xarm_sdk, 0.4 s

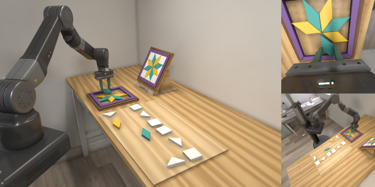R 704 46 55, 0 -1 -100, -80 60 0, 37. Base. Camera -387 -709 584, 83 39 -40, 41 -91 -4
arm.set_servo_cartesian([704.1, 46.5, 55.0, -179.8, -0.4, -127.1])
arm.set_gripper_position(288)
base.move(0.0, 0.0, 0.0)

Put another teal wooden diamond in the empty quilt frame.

arm.set_servo_cartesian([703.6, 45.5, 48.9, -180.1, 0.0, -127.1])
arm.set_gripper_position(211)
base.move(-0.1, 0.0, 0.0)
